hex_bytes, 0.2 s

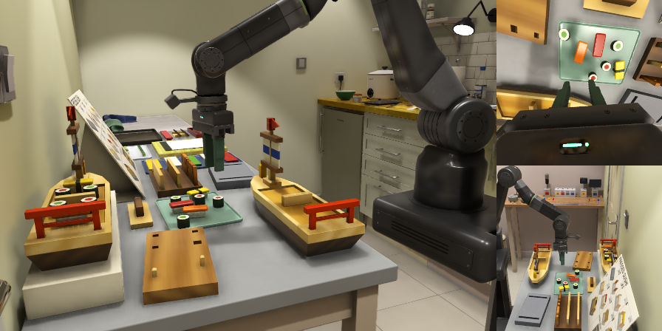R -82 214 861, 0 100 0, -53 0 85, 35. Base. Camera 337, -1 25 97, 100 3 0

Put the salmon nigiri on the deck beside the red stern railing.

8C281B9068007EF9D8AE4800800800
